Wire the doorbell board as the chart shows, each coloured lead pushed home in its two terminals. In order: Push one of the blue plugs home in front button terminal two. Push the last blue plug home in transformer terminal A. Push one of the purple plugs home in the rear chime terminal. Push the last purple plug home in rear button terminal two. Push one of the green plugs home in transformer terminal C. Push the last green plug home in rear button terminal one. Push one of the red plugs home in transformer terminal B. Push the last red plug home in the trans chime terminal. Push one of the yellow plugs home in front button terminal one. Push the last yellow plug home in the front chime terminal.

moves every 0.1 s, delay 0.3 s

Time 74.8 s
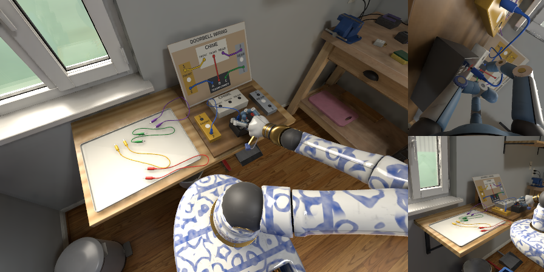C557 R540652373445545570472411535043t500528602i526515642m474515642e605581266

hold
hold
R502499497t500477521i507504494m493504494
R504497494t500453530i502501487m498501487
R505493493498500499500i500500488m500500488
R505493495495500496500t500472513i495497492m505497492
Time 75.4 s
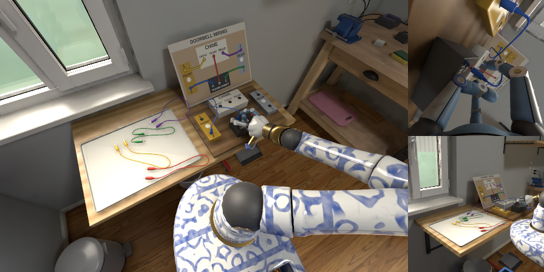C557 R540652372445545570472411535043t500528603i526515646m474515646e604580265

R502496499489500492500i492495497m508495497
R501497501483500487500i491495499m509495499
R498498503479500483500t500497502i498499499m502499499
R496498505476500481500t500506496i493496494m507496494e403431555
R496497506476501481500t500513492i486492489m514492489e408455547
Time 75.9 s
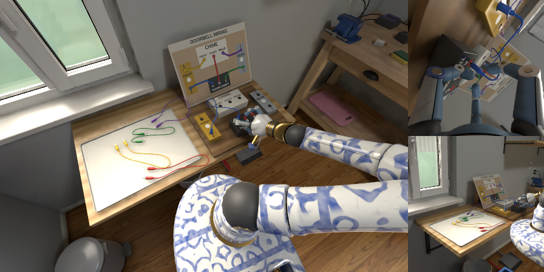C557 R542648370449558564464419545029t500486631i523513633m478513633e588554273

R496497508477501481500t500497501i498499501m502499501e427476538
R496499509477501481500i501501505m499501505e452492534
R496502509477501480500e473502534
R497504508480501482500e486508533
R498505507484501486500
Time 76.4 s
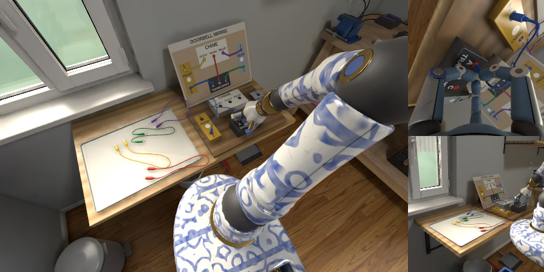C557 R540648372475592531443460572012t500488629i513508628m487508628e548533297

R499504503490500491500
hold
R500501500
hold
hold
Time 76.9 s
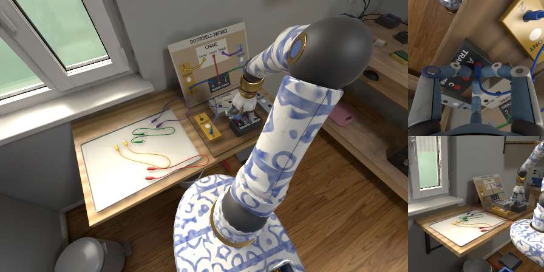C557 R539651374498600503438496579021t500482632i516510632m484510632e543536308

hold
Rt500501500m500499500
R498500500t500505500i496497500m504497500
R496501501
R496501501t500504500i496497500m504498500
Rt500504500i496497500m504498500
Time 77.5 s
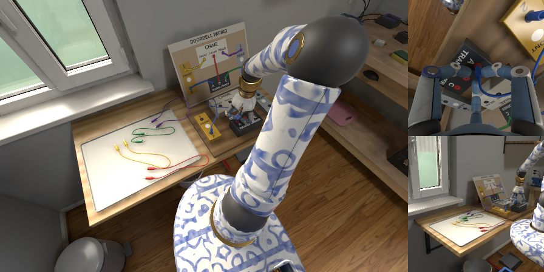C557 R539651374498600503438496579020t500482632i516510632m484509632e543536309

Ri496498500m504498500
R500500500t500498500i499500500m504497500
R500502500t500503498i494497496m505497496
R500503500t500511491i485491486m515492486
R500505500t500518486i478487478m521488478
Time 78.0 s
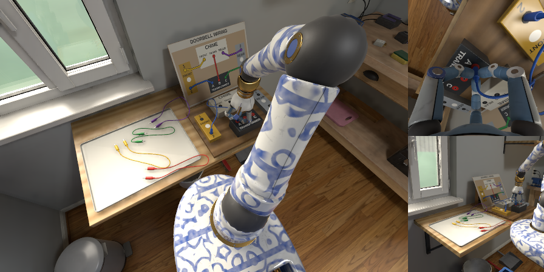C557 R538651374498600503438496579009t500488633i511506633m490506633e543536309

R500507500t500519485i476486475m523487476
R500509501i476486476m522487477
R500511501t500518486
R500511501m523487477
R500511501
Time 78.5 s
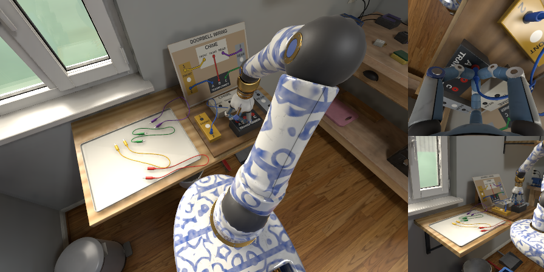C557 R538652374498600503438496579007t500488631i510506631m491505631e543537310

hold
hold
hold
Rt500510494i486492490m513492490
Rt500500499i499500500m501500500
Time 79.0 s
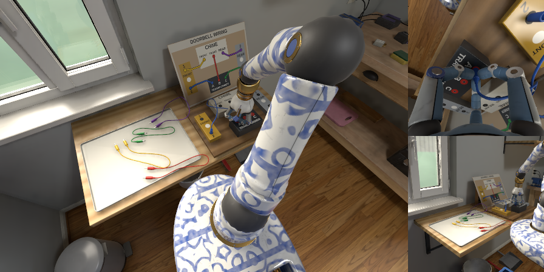C557 R538654374498600504438496579007t500488631i510506631m491505631e544537311

R500505502t500499500i500501500m499500500
R500502501t500498500i501501500m499501500
R500497501t500498500i502501500m498501500
R500492500t500498500i502501500m498502500
R500484500t500496500i503502500m497502500
R499476500t500497500
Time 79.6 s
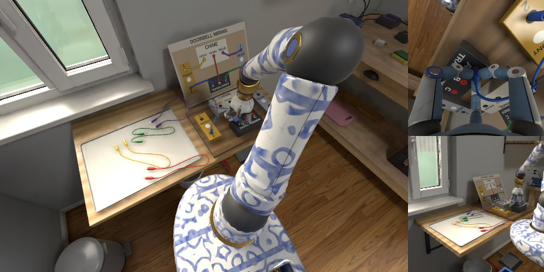C557 R538654374498600503438496579011t500485631i512507631m490506631e544537310

R498471500501498500500t500498501i503501501m496502501
R496471499503494500500i502501501
R490474498507487500500m497502502
R484479497510479500500t500499501
R478487497513474499500i501500500
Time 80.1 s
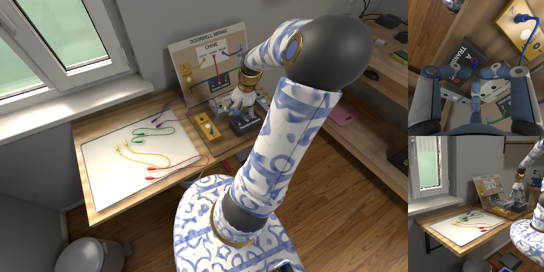C557 R537641374498600506435494576019t500482631i515509632m486508631e540533302

R474494497514472498500
R471498496513471497500
R471500496513471495500
R470501497513471494500
R469501497513471493500
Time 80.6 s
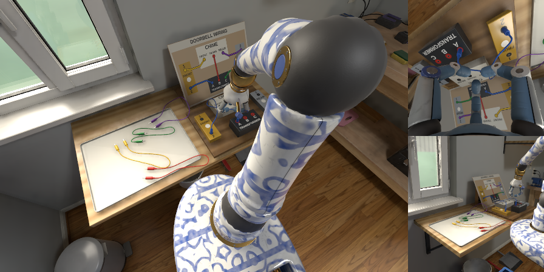C557 R525634373494596527408484535022t500481632i516509632m484509633e531528288

R470501497512471491500
R470501497511471490500
R470501497510471489500
R470500497510472488500
R469500497510471487500
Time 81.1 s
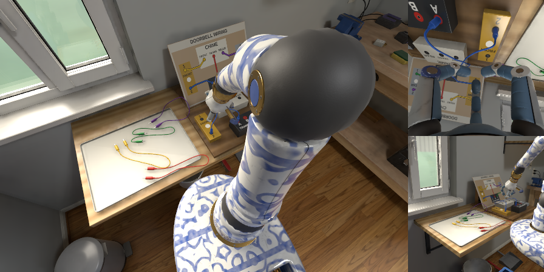C557 R508634372489589544402498480022t500481632i516509632m484509633e523527281

R469501498509471487500
R469501499507471487500
R470501498506472486500
R470501498506472485500
R469500499506472486500
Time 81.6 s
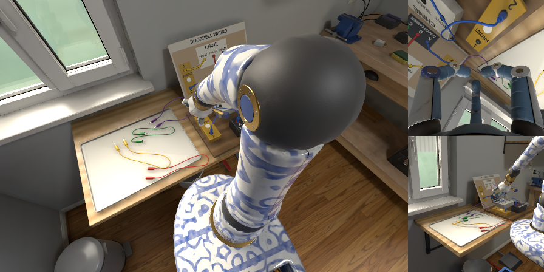C557 R491634370484584552429526435022t500481632i516509632m484509633e522527280

R469500499505471486500e509502519
R470500499504471485500
R471500499503471486500
R470500498502471486500
R469500498501470487500
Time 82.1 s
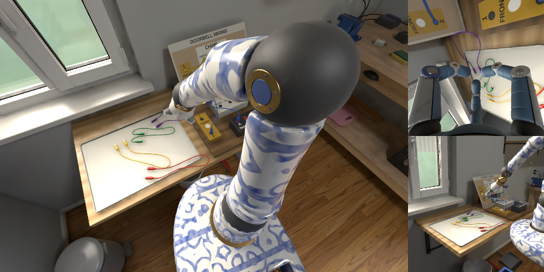C557 R476635369480584551475546415022t500481632i516509632m484509633e524528286

R470500499500470488500
R474503500499472489500
R478506499498475491500
R485507499499483495500
R493506500500491498500
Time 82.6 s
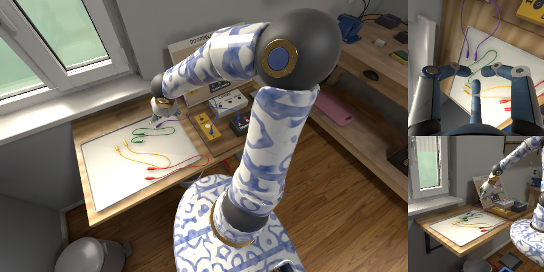C557 R459635368476589539540546421022t500481632i516509632m484510633e531534308

R498503499500497499500
hold
hold
hold
hold
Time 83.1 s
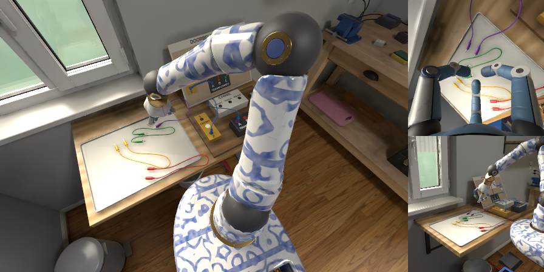C557 R454638367475591534555542428022t500481632i516509632m484510633e532538315

R500496500
R500492500
R500488501498503501500
R500486501496507503500
R500492502493515506500
R500499503491522509500
R499503504488526510500
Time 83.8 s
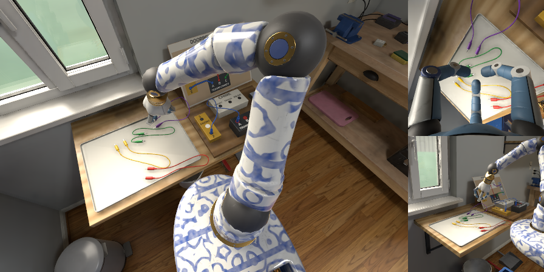C557 R454634368475591533552542425022t500481632i516509632m484510633e534537314

R499504504487527510500
R500505504487528509500
R500505504487528508500
R499505504487528508500
R499505504487529508500
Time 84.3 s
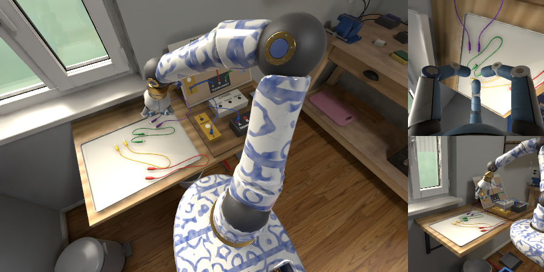C557 R454634369473592527514531406022t500481632i516509632m484510633e533538316

R500505504486529507500
R500505503486528507500
R500505504486528506500
R499505504486529505500
R499505504486529505500
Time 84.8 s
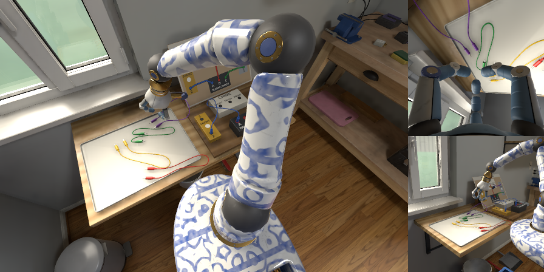C557 R454637371471594516455502411022t500481632i516509632m484510633e531540320

R500505503486529504500
R500505504486528503500
R499505504486529503500
R499505504486529503500
R500505503485529502500
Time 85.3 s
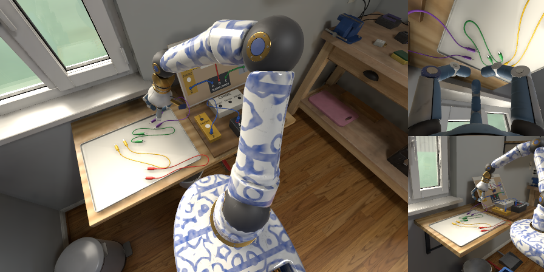C557 R454640373469595507417476450022t500481632i516509632m484510633e529543323

R500505504485528501500
R500505504485528501500
R500505504485529500500
R499505504485529499500e496507508
R499505504485528499500
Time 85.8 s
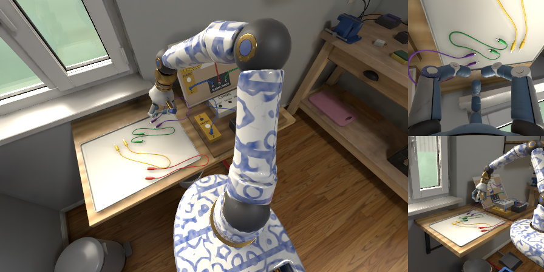C557 R453643375467594498406467508022t500481632i516509632m484510633e526545327

R500505504485528499500
R499505503485528498500
R499505503485528497500
R500505504484528497500
R500505504484528496500
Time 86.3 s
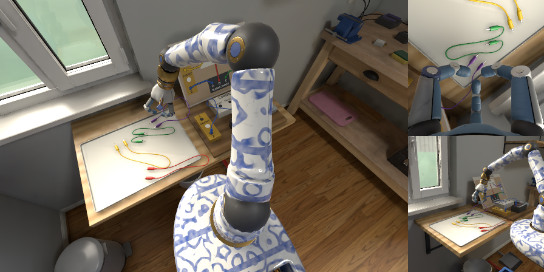C557 R453646377465593489425479563022t500481632i516509632m484510633e523549331

R499505504484528496500
R499505504484528495500
R500505504484527494500
R500505504484527494500
R500505504484527494500
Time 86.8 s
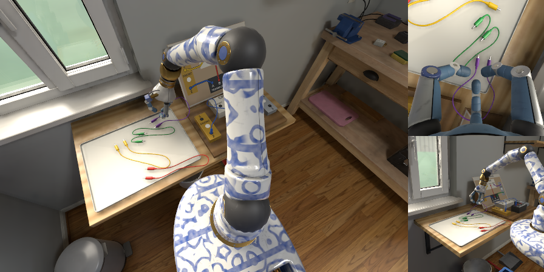C557 R453649378463591479468508594022t500481632i516509632m484510633e518553334

R500506504484527493500
R499506504484526492500
R499505504483526491500
R500505504483526491500
R500506504484525492500
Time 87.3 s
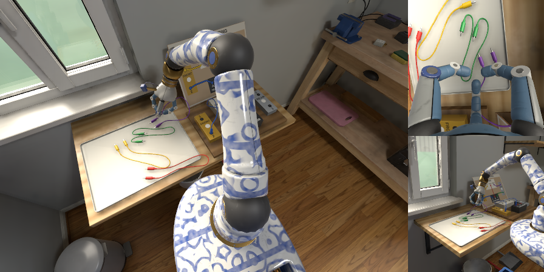C557 R452652380461588471519539590022t500481632i516509632m484510633e514558338

R499508505488519493500
R499510506492512495500
R499508506496506498500
R499506504
hold
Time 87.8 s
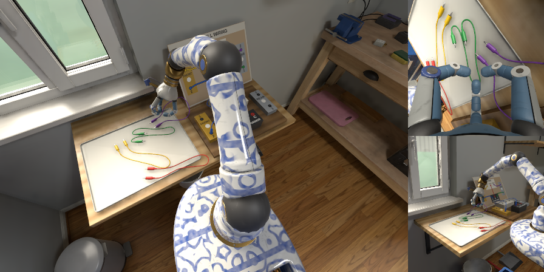C557 R452655383460584463558554560022t500481632i516509632m484510633e510564342

R500501500501500500500
R500499500
hold
hold
R500500500
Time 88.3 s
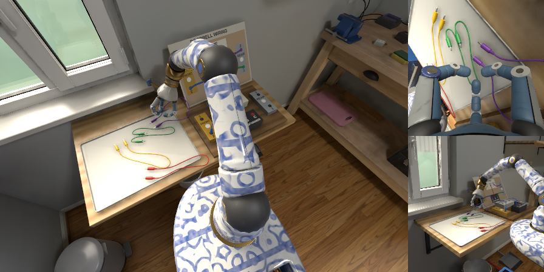C557 R452658384460584463561555557022t500481632i516509632m484510633e509566343

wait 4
Rt500511507
Rt500515502
Rt500521492
Rt500524484
Rt500522483
Rt500520480
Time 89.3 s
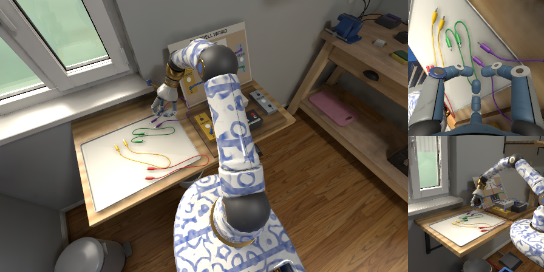C557 R452657384460584463561555557014t500492636i516509632m484510633e509566343

Rt500517480
Rt500511485
hold
hold
R497505497502502497500
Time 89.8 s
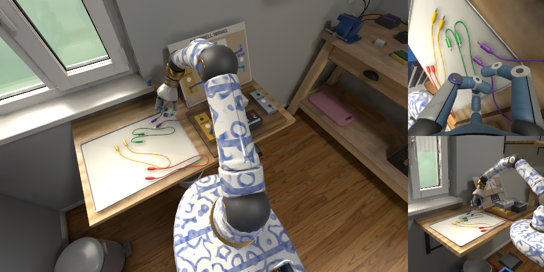C557 R452657384460584463561555557026t500525607i516509632m484510633e509566343

R494511493504503494500
R491518488507505491500
R489523486509506489500
R490522487508505492500
R492519491505503495500
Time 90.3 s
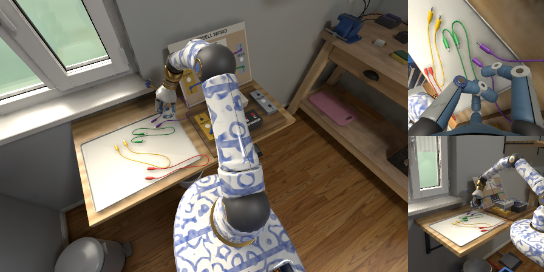C557 R450661382464587467566549557028t500528602i516509632m484510633e505563340

R497513496t500500499
R499508498
Rt500500499
hold
Rt500500501
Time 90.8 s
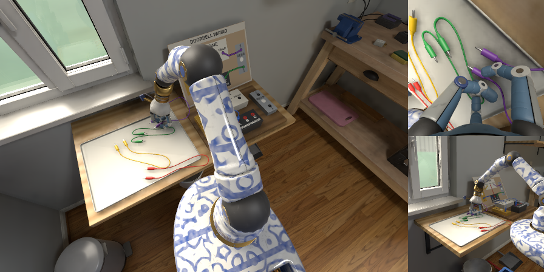C557 R446671378472593478574536557028t500528601i516509632m484510633e499562337

hold
hold
Rt500500501i491495502m508495502
hold
Ri491495501m510494500
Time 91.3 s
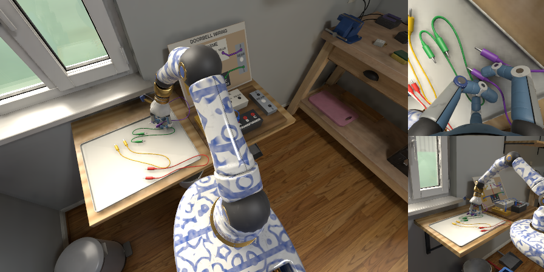C557 R446672377472593478574536557028t500528602i516509632m484509633e499562337

Rt500500499i489494498m511494497
Rt500500498i487495496m513495495
Ri486497494m514497494
Ri487499494
Rt500500501
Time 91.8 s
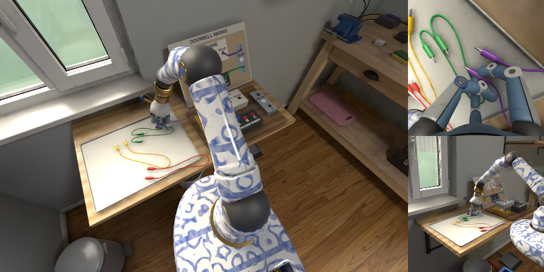C557 R446671378472593478574536557018t500528602i511503636m489503636e499562337

hold
hold
hold
R500498500
R500495500
R500487500501501500500
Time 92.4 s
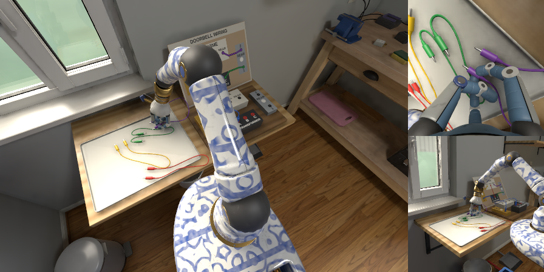C557 R446671378472593478574536557017t500528602i510502637m489502637e499562337

R502480500503501500500
R506472501507500501500
R511466502512500502500
R514461502515501502500
R515459502517501501500
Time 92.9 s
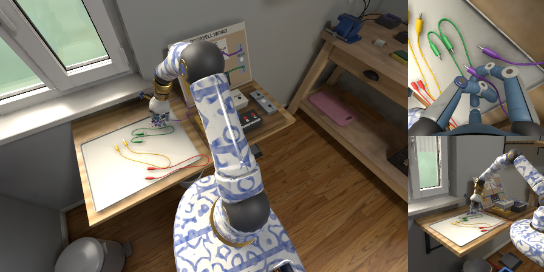C557 R447663378471594483574533558017t500528602i511502637m489502637e501556333

R515460503518501500500
R516461504518501500500
R521467505517501499500
R527476507517501498500
R534487510518501497500
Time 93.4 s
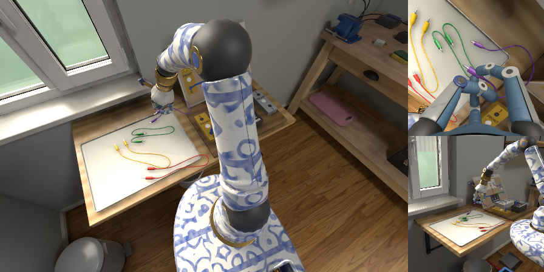C557 R455642381469594514575515565017t500528602i511502637m489502637e510538312

R540495512518501496500
R543499513517501494500
R544500514516501493500
R544501514515502491500
R545502514515502489500
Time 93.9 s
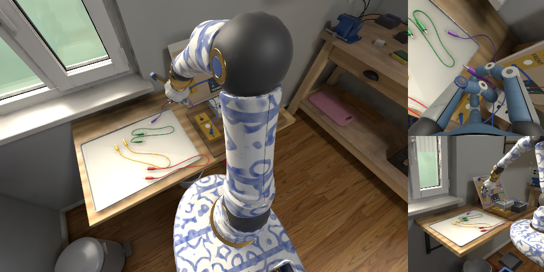C557 R475635387475586544576489564017t500528602i511502637m489502637e516531299

R542502514513502488500
R542501514511503487500
R543501516510504486500
R544501516509505484500
R545500517507505483500
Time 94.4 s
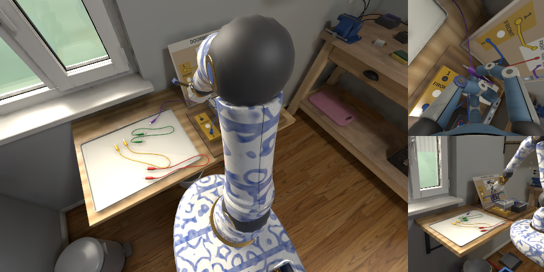C557 R498635395492575565572459555017t500528602i511502637m489502637e511531295

R544499516506505482500
R544500516504506482500
R543500516503506481500
R543501516502506481500
R540504515502506482500
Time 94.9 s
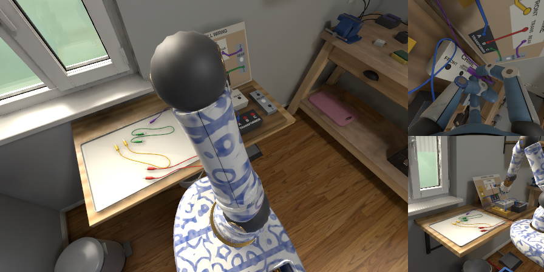C557 R523635404519565573560433544017t500528602i511502637m489502637e493538300

R533511513501507483500
R525519509500507483500
R515522506500505486500
R508520504500503491500
R504515502500502496500
